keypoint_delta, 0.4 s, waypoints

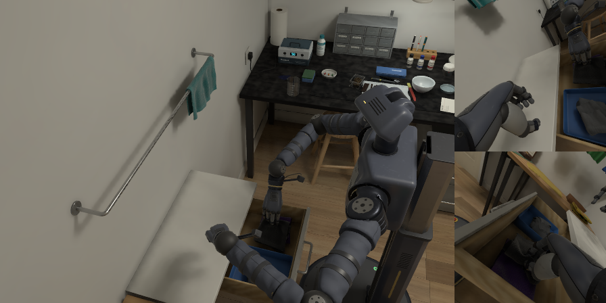R 126 1386 1071, -2 100 -9, -21 -9 -97, 2, tips 16 44 122, 21 61 127, 3 59 126, -12 50 122, -27 53 110. L -80 1201 824, -3 100 8, 29 9 -95, 34, tips 15 -23 124, 21 -71 126, 4 -71 125, -13 -72 122, -28 -74 109. Base. Camera 1458, -4 68 74, 100 6 0

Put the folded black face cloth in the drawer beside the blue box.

R498515489508496534510503543t504534478i499471487m501486493r500500500l500500500 L500501499500500498497499506t499501500i500500500m500500500r500500500l500500500 B500500500
